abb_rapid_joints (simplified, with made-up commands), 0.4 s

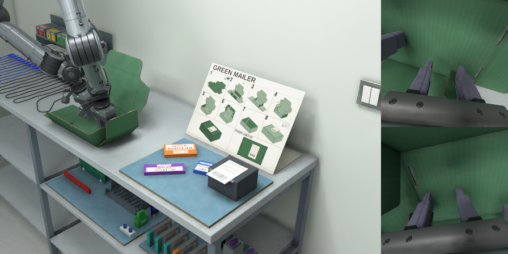R joints -2 32 -65 84 -7 -50 64, 208 -153 866, 13 2 -99, -17 98 0, 44. L joints -18 2 -49 76 26 -42 36, 211 -25 890, 29 -13 -95, -16 97 -19, 45. Torso joints 766. Base. Camera -453 -1580 1701, 53 71 -47, 80 -60 1
T_ROB_R: MoveAbsJ [-1.7,31.5,-64.9,84.3,-7.2,-50.2,64.4], v10, fine, tool0;
T_ROB_R: g_MoveTo 44.2;
T_ROB_L: MoveAbsJ [-18.0,1.7,-49.3,76.1,26.2,-41.6,35.9], v10, fine, tool0;
T_ROB_L: g_MoveTo 45.1;
Set_torso [766.1];
Set_base [0.0,0.0,0.0];

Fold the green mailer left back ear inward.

T_ROB_R: MoveAbsJ [-1.3,31.0,-66.0,82.4,-6.2,-48.8,63.5], v20, fine, tool0;
T_ROB_R: g_MoveTo 44.3;
T_ROB_L: MoveAbsJ [-22.2,6.3,-52.7,83.2,37.2,-46.1,31.0], v150, fine, tool0;
Set_torso [765.2];
Set_base [0.1,0.0,0.0];
